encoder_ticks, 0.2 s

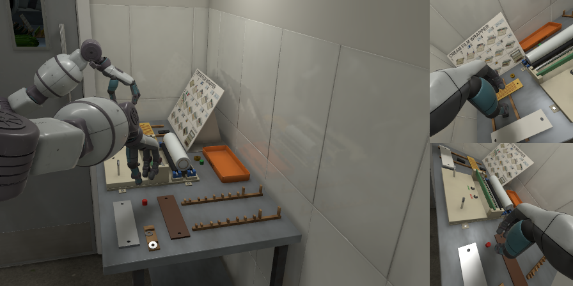R joints 90 49 -94 114 54 -46 29, 639 -76 909, 1 -1 -100, 70 71 0, 26, tips 21 35 153, 34 81 155, 9 81 154. L joints 27 33 16 114 35 -92 1, 623 473 970, 0 0 -100, -100 -1 0, 41, tips 21 -28 153, 33 -89 154, 9 -89 154. Torso joints 517. Base. Camera 523 -1140 1476, 28 88 -39, 96 -28 5
3076,2611,980,3341,2665,1528,2382,26,21,35,153,34,81,155,9,81,154,2357,2420,2228,3349,2451,1007,2063,41,21,-28,153,33,-89,154,9,-89,154,517,0,0,2048

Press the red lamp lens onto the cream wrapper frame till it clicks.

3061,2610,978,3329,2661,1542,2374,26,21,34,153,34,81,155,9,81,154,2358,2420,2227,3349,2451,1007,2063,41,21,-27,153,33,-88,154,9,-89,154,517,0,0,2048
